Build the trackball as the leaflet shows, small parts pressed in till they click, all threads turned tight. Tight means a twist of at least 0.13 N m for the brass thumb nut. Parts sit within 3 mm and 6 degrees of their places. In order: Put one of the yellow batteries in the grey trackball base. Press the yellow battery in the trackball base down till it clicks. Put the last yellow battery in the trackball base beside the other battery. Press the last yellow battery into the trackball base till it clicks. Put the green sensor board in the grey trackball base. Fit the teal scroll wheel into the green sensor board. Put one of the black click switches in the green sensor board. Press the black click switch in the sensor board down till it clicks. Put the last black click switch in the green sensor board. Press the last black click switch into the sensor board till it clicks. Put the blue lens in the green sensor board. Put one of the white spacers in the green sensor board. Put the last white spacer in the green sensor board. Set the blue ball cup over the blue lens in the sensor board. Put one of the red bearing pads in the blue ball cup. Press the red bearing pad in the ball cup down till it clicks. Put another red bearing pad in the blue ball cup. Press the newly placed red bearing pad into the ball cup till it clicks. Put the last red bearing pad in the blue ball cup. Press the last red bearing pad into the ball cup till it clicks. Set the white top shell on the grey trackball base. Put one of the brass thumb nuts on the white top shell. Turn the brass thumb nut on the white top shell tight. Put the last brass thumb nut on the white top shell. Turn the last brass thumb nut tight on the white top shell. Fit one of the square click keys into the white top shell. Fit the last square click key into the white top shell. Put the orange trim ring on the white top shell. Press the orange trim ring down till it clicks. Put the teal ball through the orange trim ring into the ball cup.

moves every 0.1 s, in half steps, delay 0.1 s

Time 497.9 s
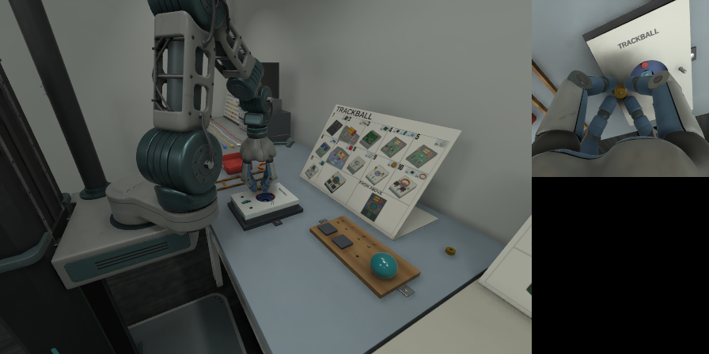C526 R492590418500600499435499424025t500478657i522500658m500522657r478500657e468477369

Rt500505500i495500500m500495500r505500500
hold
Rt500505500i495500500m500495500
Rt500505500i495500500m500495500
R500502500t500502499i498500499m500498499r502500499
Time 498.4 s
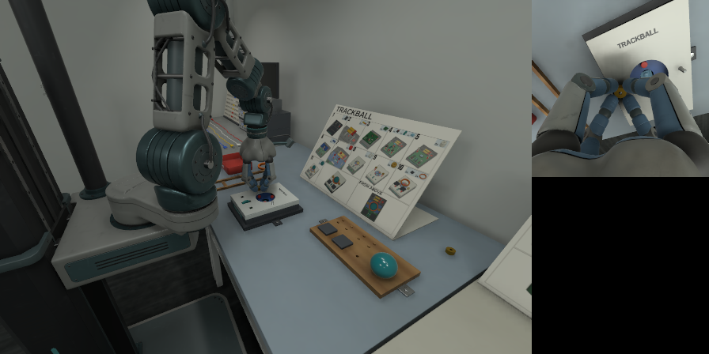C526 R492589418500600499435499424017t500483658i518500658m500518658r482500658e468477369

R500502500t500504497i493500496m500493496r507500496
Rt500504497i493500496m500492496r508500496
Ri494500497m500494497r506500497
Rt500503499i495500498r505500498
R500502500
hold
R500504500
R500506500500522500500t500504498i494500497m500494497r506500497
R500504500500564500500i493500497m500493497r507500497
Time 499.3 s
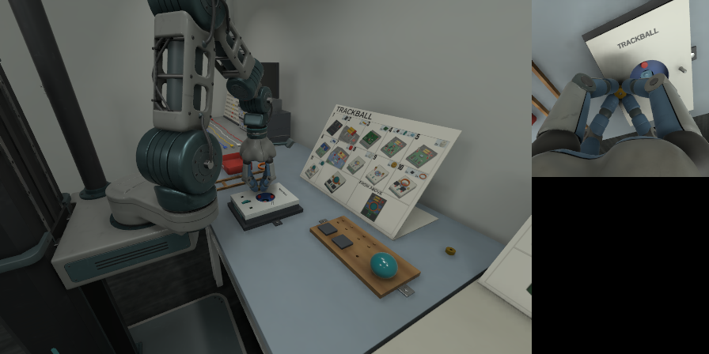C526 R492590418500600500433499425015t500483657i517500657m500517657r483500657e468477369

R500504500500594500500t500505498i493500496
R500504500498604499500t500504498
R500504500498606499500e497506501
R500502500500606500500i493500497m500492496
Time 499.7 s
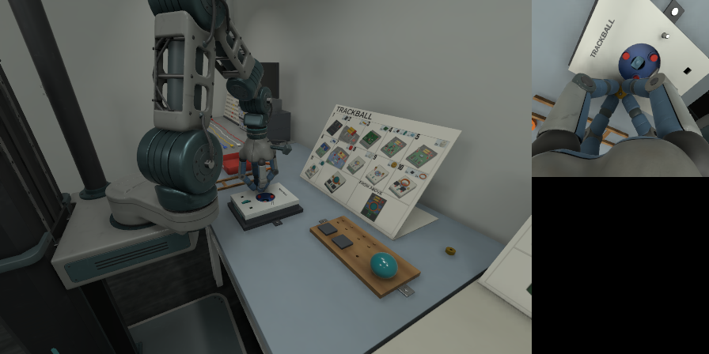C526 R492590418500600499402500483014t500484657i516500657m500517657r484500657e469477370

R500502500500606500500
R500504500500606500500
R500502500500604500500
R500502500500604500500
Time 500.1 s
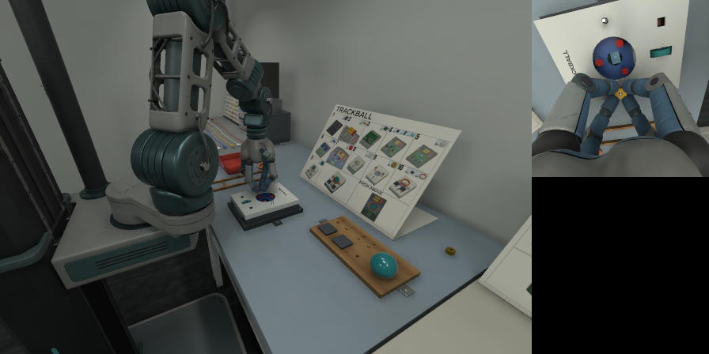C526 R492590418500600500418500557014t500484657i516500657m500517657r484500657e468477369

R502502501500604500500
R502502501500606500500
R502502501500606500500
R500502500500604500500e498506499
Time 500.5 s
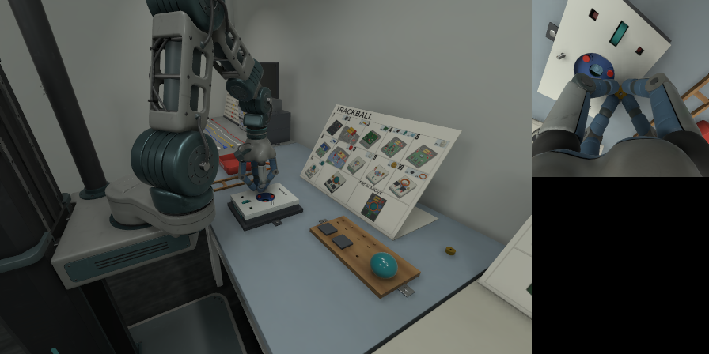C526 R492590418500600500482500598014t500484657i517500657m500517657r484500657e468477369

R500502500500604500500
R500502500500606500500
R502502501500582500500
R500502500500540500500
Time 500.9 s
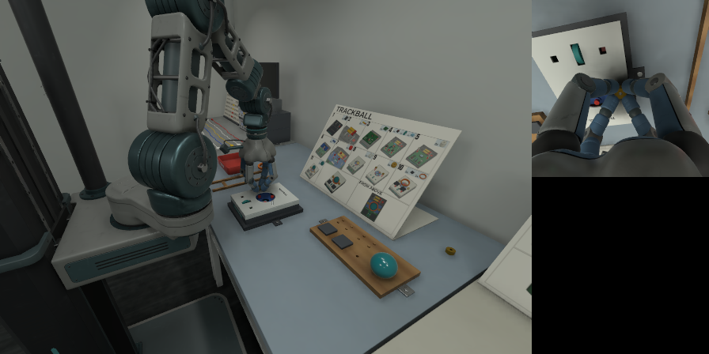C526 R492590418500600499554500584014t500484657i516500657m500517657r484500657e468478369

hold
hold
R502502501500526500500t500505498i491500496m500491496r508500497
R502502501500554500500t500509496i485500492m500485492r514500493
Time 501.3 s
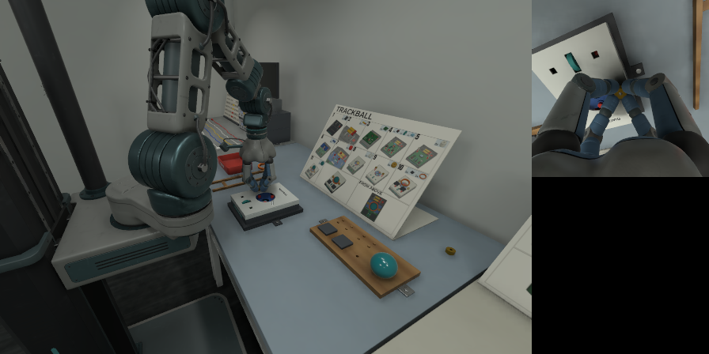C526 R492590418500600500564500577014t500484657i516500657m500517657r484500657e468478369

R500502500500566500500t500512494i481500489m500482490r518500490
R500502500500568500500i481500490m500482490
R500502500500568500500e496506498
R500502500500568500500
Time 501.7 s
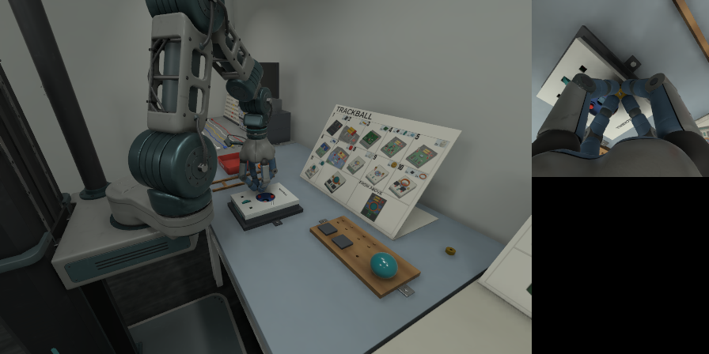C526 R492590418500600499593500538012t500485656i515500656m500516656r484500656e468478369

R501500498500568500500
R503502499500566500500
R501502498500568500500
R501500498500568500500
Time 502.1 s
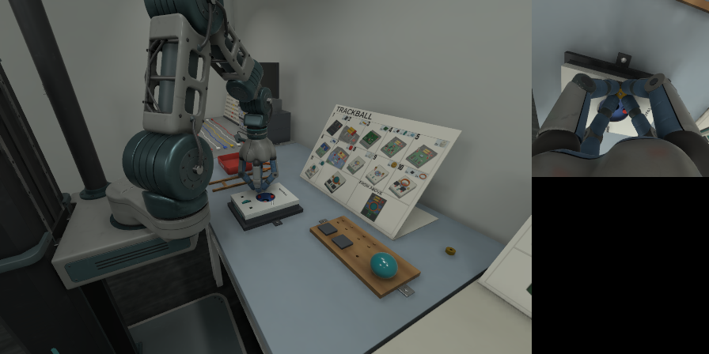C526 R492590418500600499599500489012t500485656i515500657m500516656r485500656e467479369

R500502500500568500500
R500502500498568499500
R501500498498568499500
R501502498500568500500
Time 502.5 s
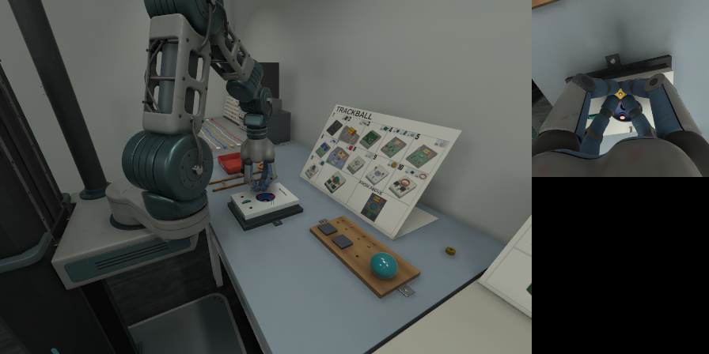C526 R492590418500600499582500442012t500485656i515500657m500516656r485500656e467479369

R501502498501568498500
R501502498501564498500e495506497
R500502500500540500500
R501500498500516500500
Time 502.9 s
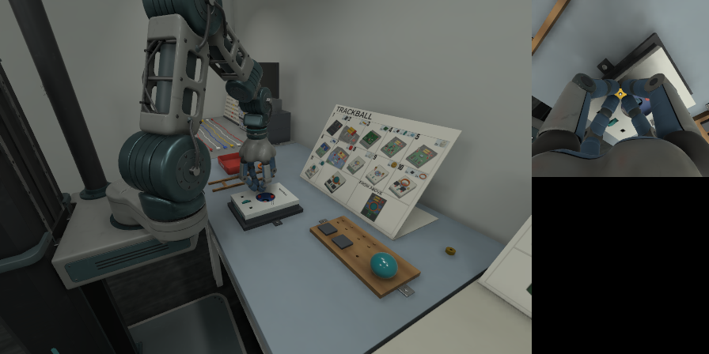C526 R492590418500600500547500412012t500485656i516500657m500516656r484500656e467479368

hold
R501502498
Rt500508496i485500492m500486493r513500493
R501498498t500503499i495500498m500495498r504500498
R501494498t500499500i501500500m500501500r499500500
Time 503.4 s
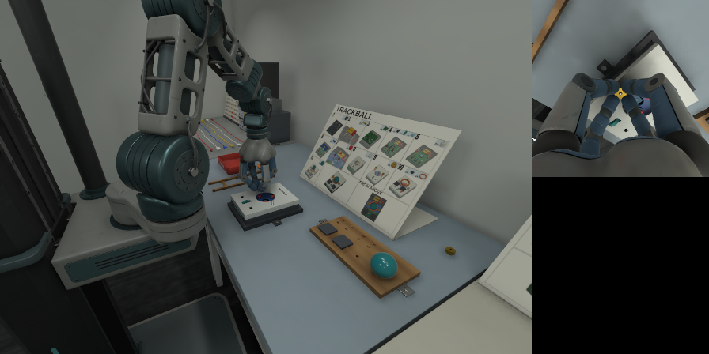C526 R492590418500600500545500411013t500484657i516500657m500516657r484500656e467479368

R500488500t500497500i503500500m500503500r497500500
R500480500t500496500i505500500m500505500r495500500
R500478500t500494500i506500500m500506500r494500500
R500480500
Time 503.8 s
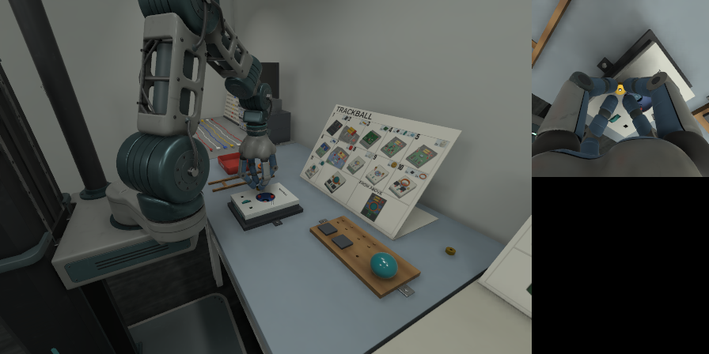C526 R492587418500600500544500410020t500480657i520500657m500520657r480500657e466479367

R500488500m500503501r497500501
hold
hold
Rr499500500
R502496501
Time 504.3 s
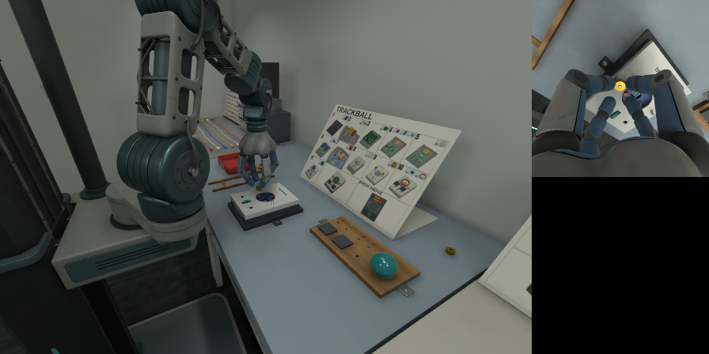C526 R492585418500600500544500410028t500477657i524500657m500524658r476500658e465478365

R506484497
R516474486
R539476464500498500500
R563482445500496500500
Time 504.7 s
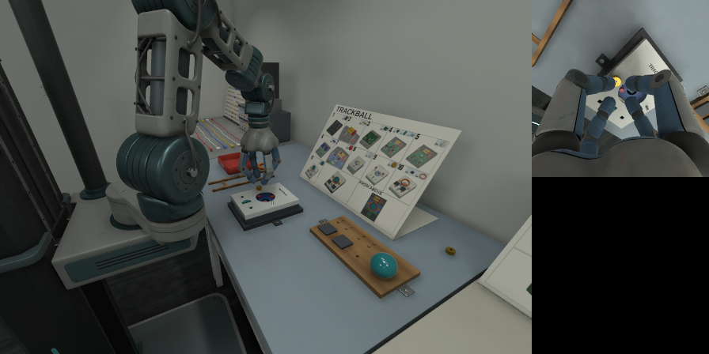C526 R494581416500600500545500411028t500477657i524500657m500524658r476500657e465477363

R576486434
R579488431497496501500
R580488429
R582488430498496499500
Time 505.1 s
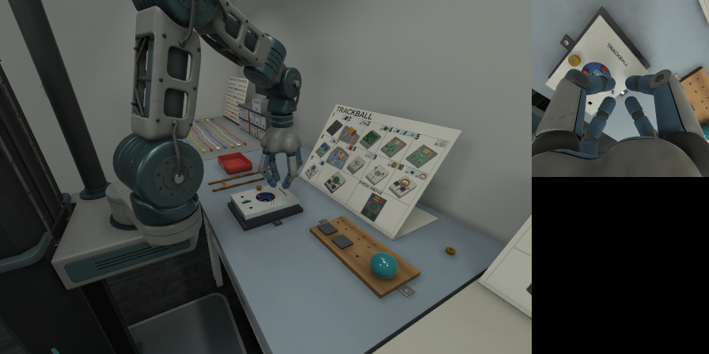C526 R511578402499600499548500412028t500477657i524500657m500524658r476500657e467477358

R582488430
R580488429500496500500
R580488429
R580488429499498497500e533518484
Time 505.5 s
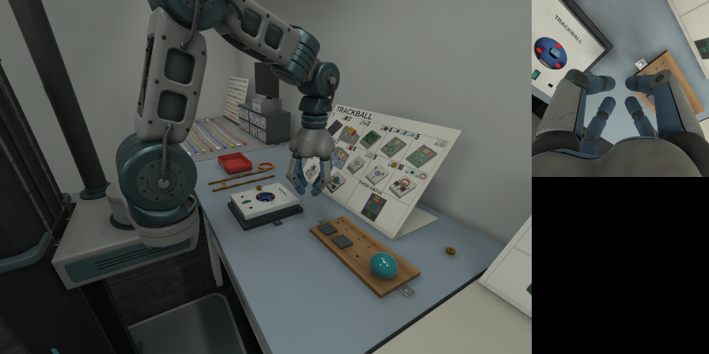C526 R528575387499600499550500413028t500477657i524500657m500524658r476500657e472478355

R581488432499496497500
R579488431498496499500
R582490430498496499500
R582490430
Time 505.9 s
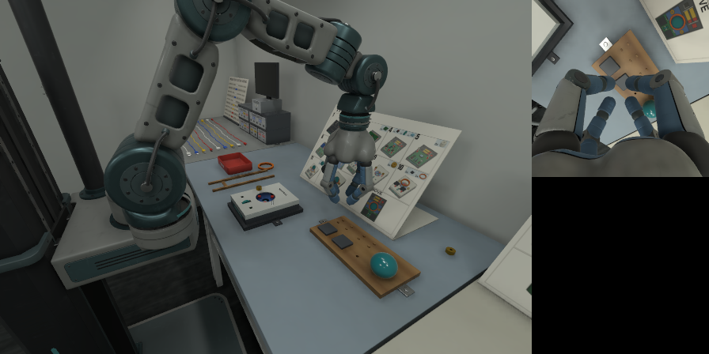C526 R546573372499600499552500415028t500477657i524500657m500524658r476500657e481482352

R580488429499496497500
R581490432
R585496438498496499500
R590504446498492499500
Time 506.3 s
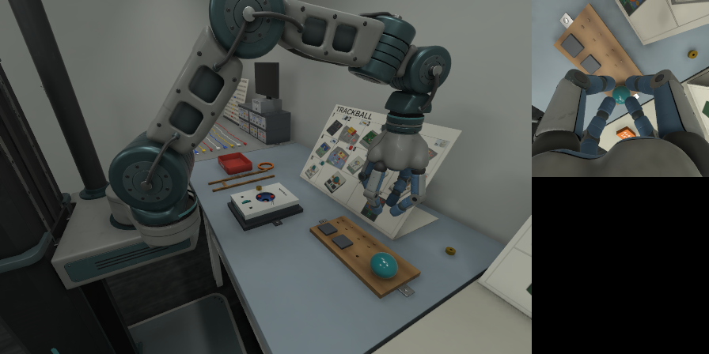C526 R564571357499600499554499416028t500477657i524500657m500524658r476500657e493488349

R588518463496474498500
R582528478494450499500
R582540496492426498500
R581550509493412496500
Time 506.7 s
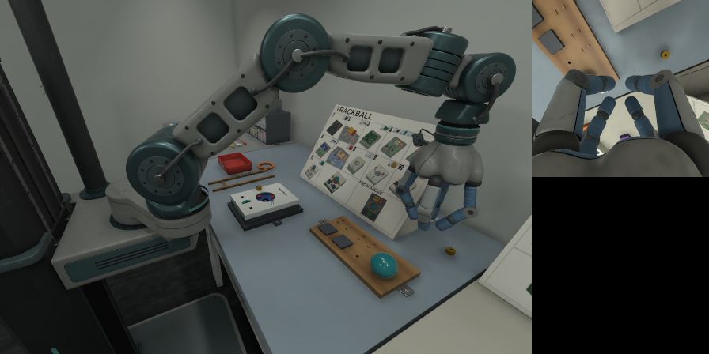C526 R582575349499600497575498433028t500477657i524500657m500524658r476500657e509499350

R580560520492408494500
R577562525492410494500
R567558527492420494500
R554550522495434493500
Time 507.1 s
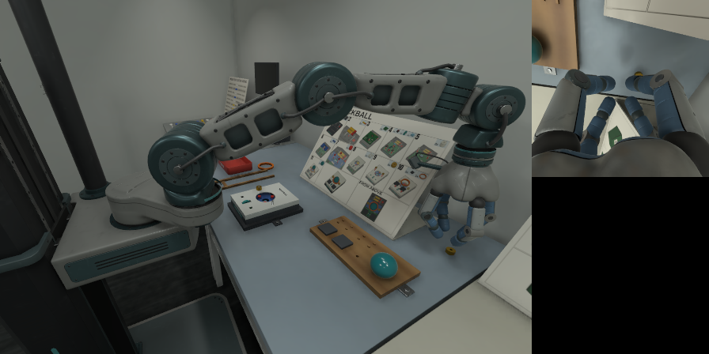C526 R599587353505600494600495493028t500477657i524500657m500524658r476500657e523513358

R535542511497458494500
R520536506497480496500
R509524505
R503508504
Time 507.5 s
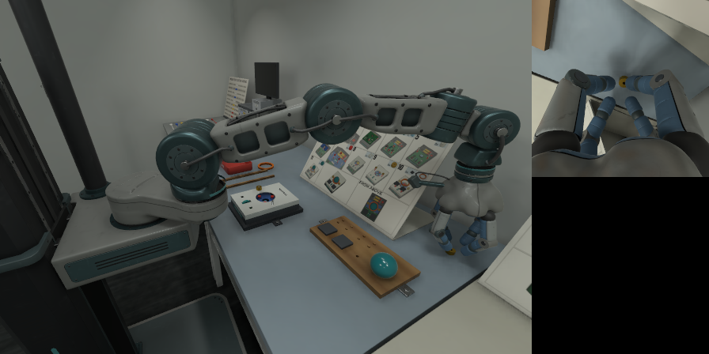C526 R605596355509599494598492520028t500477657i524500657m500524658r476500657e527523361

hold
hold
R499510506e497512496
R500520509503500499500e499512493
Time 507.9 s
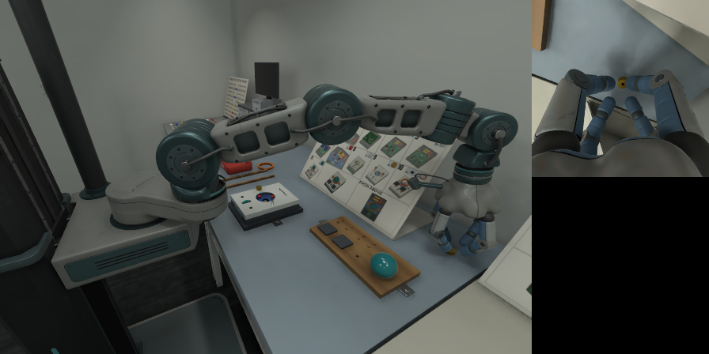C526 R605596356510599494598492520028t500477657i524500657m500524658r476500657e528523361

R501524507
R500520504
R500514504
hold
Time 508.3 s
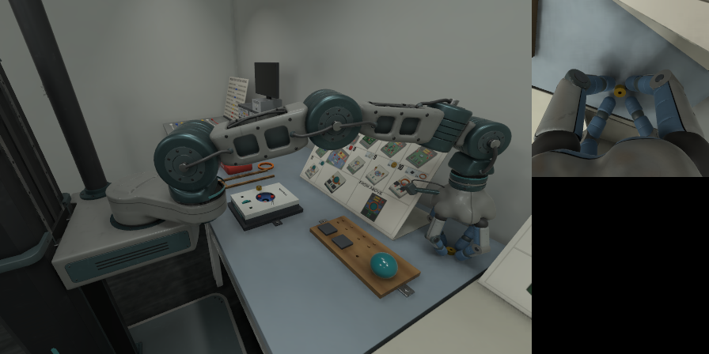C526 R605601357510599495598491519028t500477657i523500657m500524658r476500657e528525361

Rt500499501i501500500
hold
Rt500504501i496500500m500494500r505500500
hold
Rt500505500i495500500m500494500r505500500
Rt500506500i495500500m500494500r505500500
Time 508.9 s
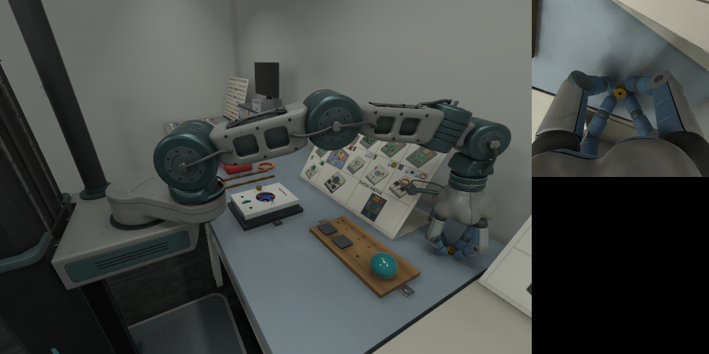C526 R605601357510599495598491519022t500479658i521500657m500520658r479500657e528525361

Rt500505500i495500500m500494500r505500500
Rt500499500i495500500m500499499r505500500
Rt500502499i499500499m500497498r501500499
R500504500t500505498i496500498m500492496r506500497
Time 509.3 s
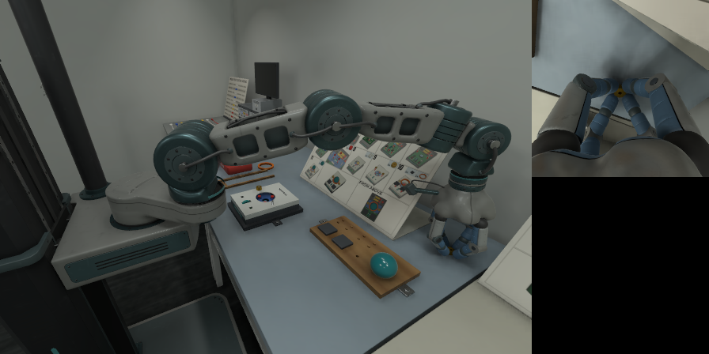C526 R605601357510599495598491519016t500483658i517500658m500517659r482500658e528525361

Rt500508497i493500496m500489495r509500495
Rt500507497
Rm500490496
Rr507500497
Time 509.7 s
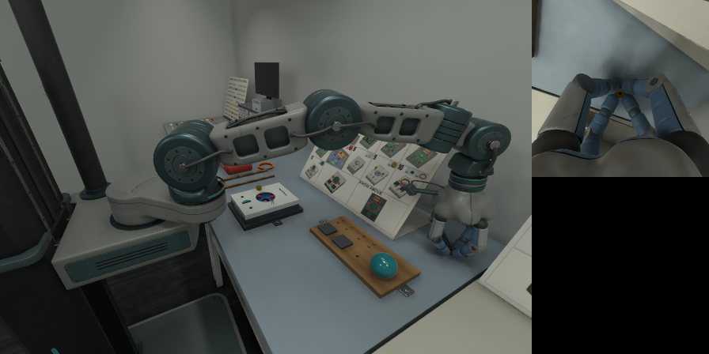C526 R605601357510599495598491519014t500484658i516500657m500516658r483500657e528525361

hold
hold
R500502500
R500500500
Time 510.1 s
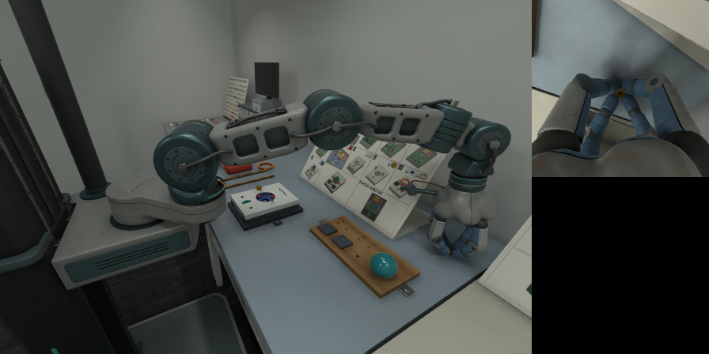C526 R605601357510599495598491519013t500484658i516500657m500516658r483500657e528525361

R500498500
R500494500
R500490500
R500486500
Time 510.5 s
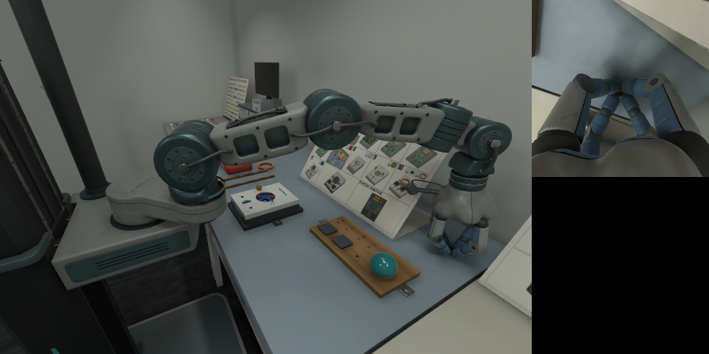C526 R605600357510599495598491519010t500485657i515500657m500514658r486500656e527525361

R500486500t500503499i495500498m500496498
Rm500495497
Rr503500498
Rt500501500i499500500m500497499r501500500
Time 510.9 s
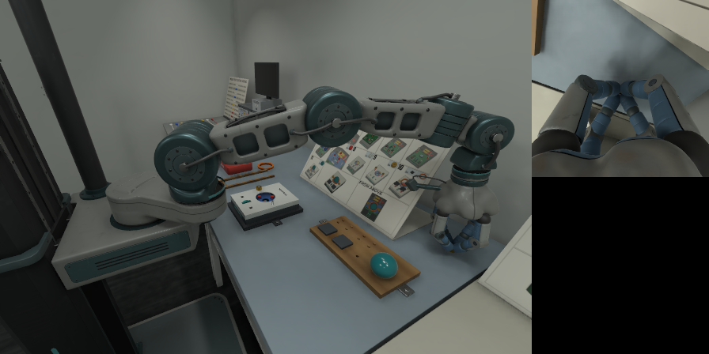C526 R605598357510599495598491520005t500488656i513500656m500511656r488500655e527524361

hold
hold
Rt500500499i499500499m500499499r501500499
Rt500496500i503500500m500505500r497500500
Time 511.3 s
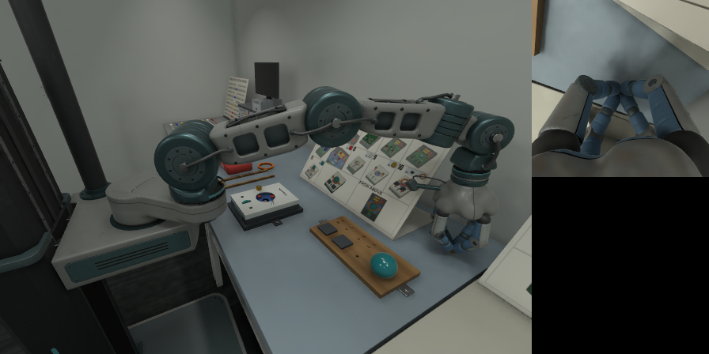C526 R605598357510599495598491520005t500487657i513500656m500511657r488500656e527524361

R500498500t500490501i509500501m500511501r491500501
Rt500490501i509500501m500511501r490500501
Ri507500501r492500501
Ri504500501m500504500
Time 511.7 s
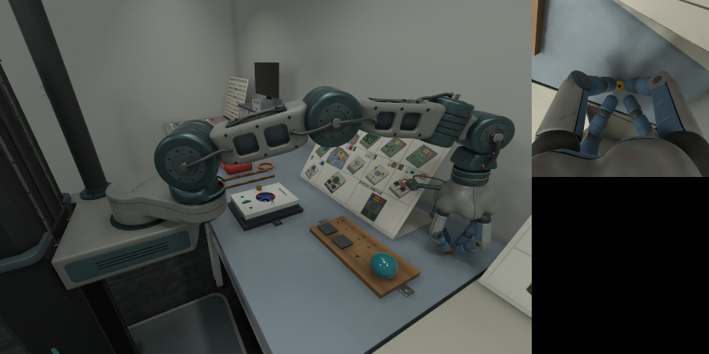C526 R605598357510599495598491520024t500478657i521500657m500521657r479500657e527524361

hold
Rt500499500
R500494500
R500490500
R500492500r499500500
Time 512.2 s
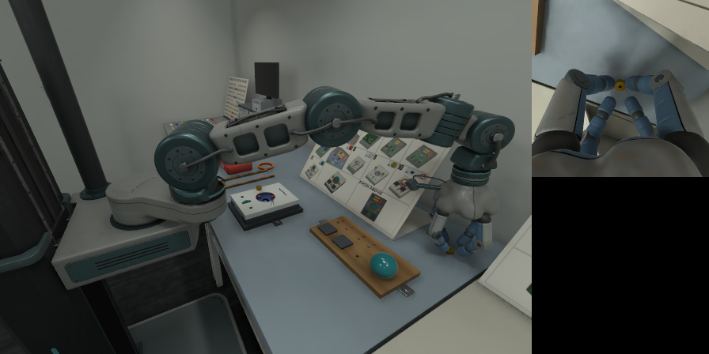C526 R605597357510599495598491520029t500476657i523500658m500524657r477500657e527524361

hold
R500500500
hold
R499502502
R497510501
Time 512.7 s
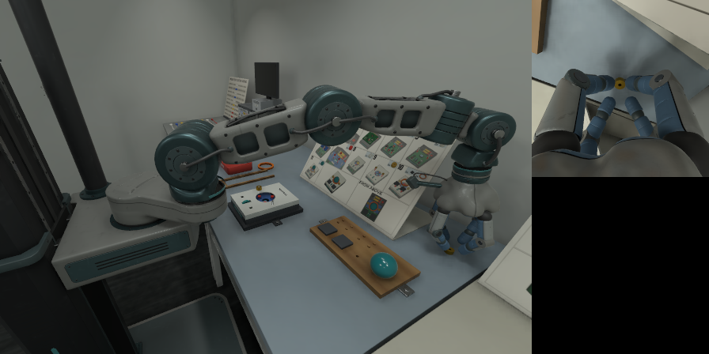C526 R605596357510599495598491520029t500476657i523500658m500524657r476500657e527523361

R496518500499500502500
R497522501
R500520504
R499512502
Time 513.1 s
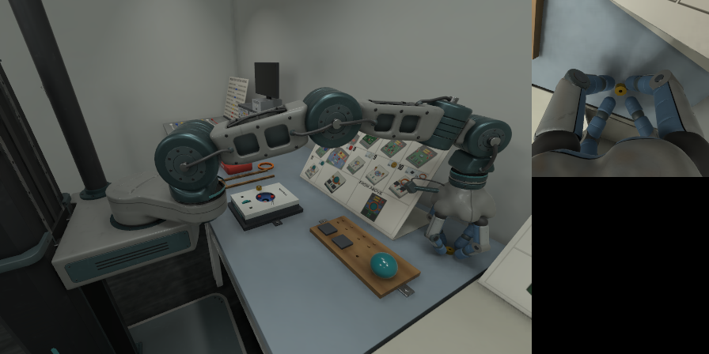C526 R605600357509599495598492520029t500476657i523500658m500524657r476500657e528524361

hold
Ri501500500
hold
Rt500504500i495500500m500495500r504500500
hold
Rt500504500
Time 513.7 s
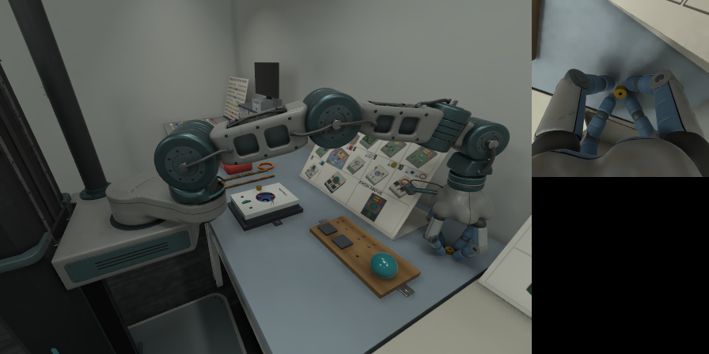C526 R605601357509599495598492519027t500477657i523500657m500523657r476500657e528525361

Rt500504500i495500500m500495500r504500500
Rt500504500i495500500m500495500r504500500
Rt500504500i495500500m500495500r504500500
Rt500501500i498500499m500498499r501500499
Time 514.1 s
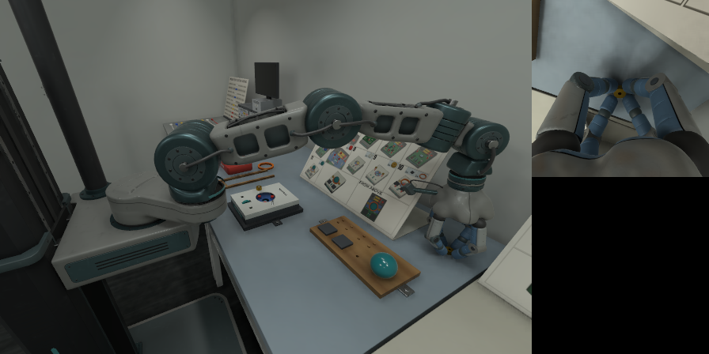C526 R605601357509599495598492520017t500482657i517500658m500518658r481500657e528525361

Rt500503498i494500496m500493496r506500497
Rt500504497i493500495m500492495r508500496
Rt500502499i495500498m500495498r505500498
Rt500502499i496500499m500496498
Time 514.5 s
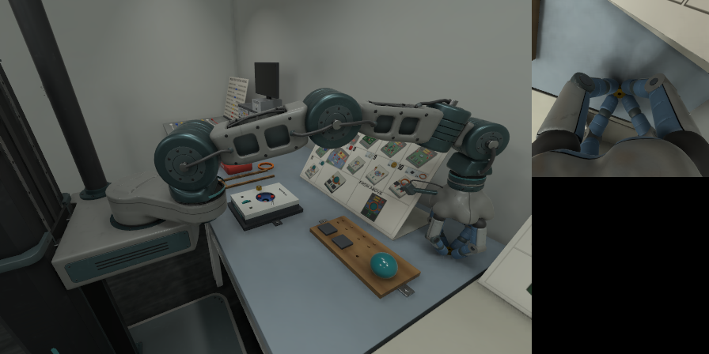C526 R605601357509599495598492520015t500483657i515500657m500516657r482500657e528525361

hold
Ri496500498r504500498
hold
hold
R500498500
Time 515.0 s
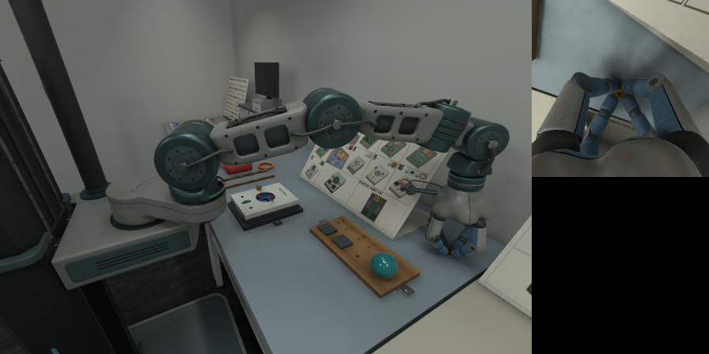C526 R605601357509599495598492520015t500483657i516500657m500517657r482500657e527525361

R500496500
R500492500
R500488500
R500486500
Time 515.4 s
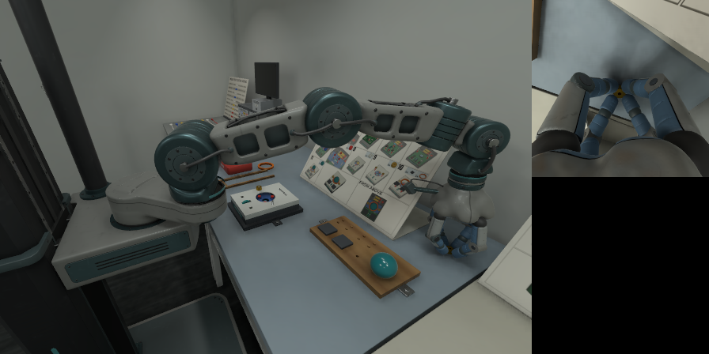C526 R605600357509599495598492520015t500483657i516500657m500517657r482500657e527524361

R500486500
R500490500
hold
hold
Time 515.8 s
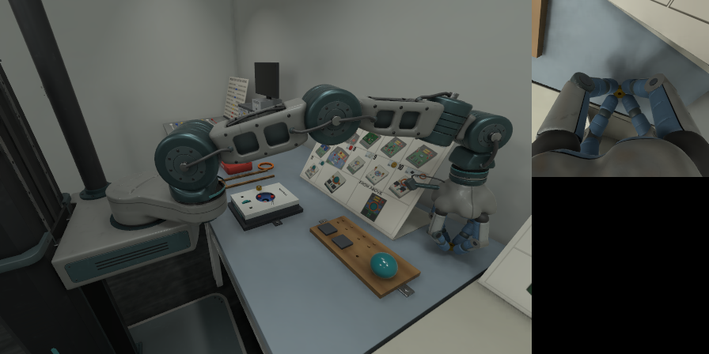C526 R605598357509599495598492520015t500483657i516500657m500517657r482500657e527523361

hold
R495498484
R486498467
R474496455
R468494454e471472456
R462492460500494500500e466468457
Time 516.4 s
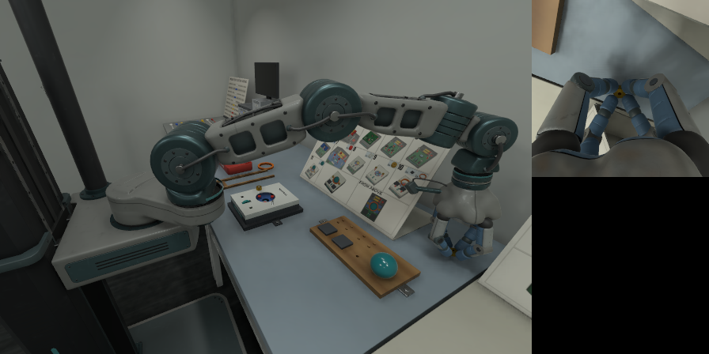C526 R602597351509599494598492519015t500482657i516500657m500517657r482500657e525519357

R454492471500484500500
R445492489500462500500
R435490504500442500500
R424486521502428501500t500503498i495500497m499494497r506500497
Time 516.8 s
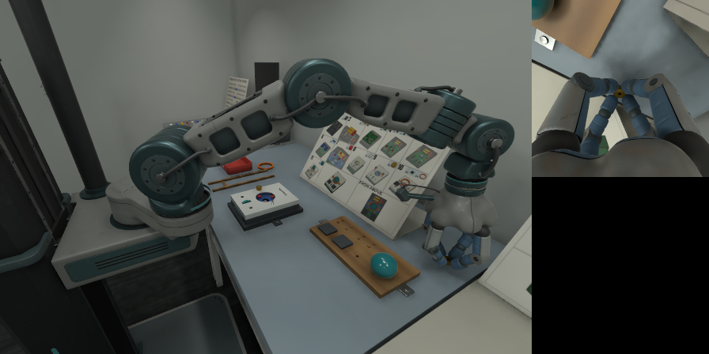C526 R592596345511599495594491533015t500483657i516500657m500517657r482500657e516510349

R416484539502422501500t500504498i494500497
R411484553502422501500m499493497r507500497
R410484554502422501500m499493497
R410484554502422501500m499493497
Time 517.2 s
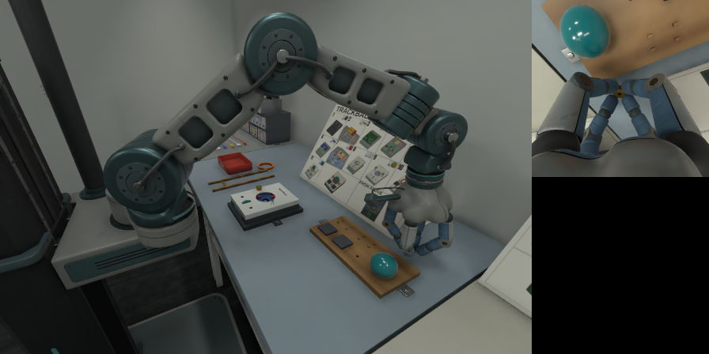C526 R575593352512599502562491578015t500483656i516500657m500516657r482500657e502498345

R412484555504422502500m499493497e439470495
R412484555503422504500
R413484554501424503500
R414486556501424503500
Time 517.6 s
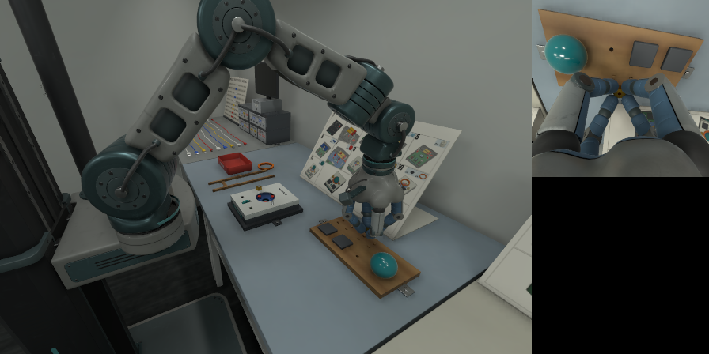C526 R555589364509599509509490599015t500483656i516500657m500516657r482500657e488490345

R414486556501422503500
R413484554503422504500
R413484554503424504500
R412484555501424503500
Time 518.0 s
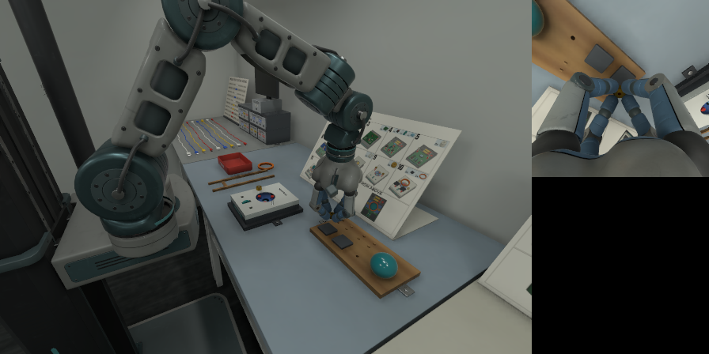C526 R536586376501599513454489588015t500483656i516500657m500516657r482500657e478484346

R414484556501424503500
R414484556501422503500
R417486554501424503500
R425488548501434503500
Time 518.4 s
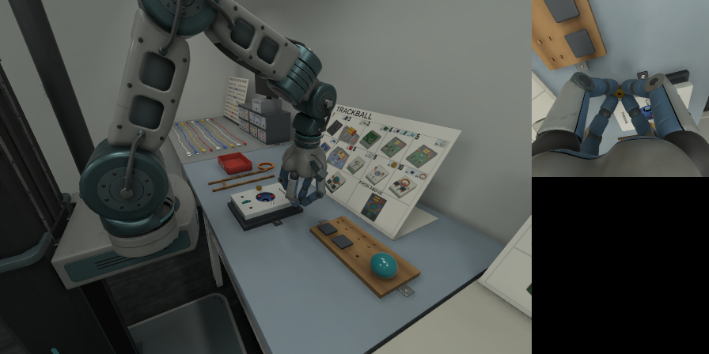C526 R517583387493599512413488549015t500483656i516500657m500516657r482500657e469480349

R437494542501444503500
R459508526501464503500e493502510
R479520514499482502500e499512511
R493516505500494500500t500503499i496499498m499495497r506499497e503510508
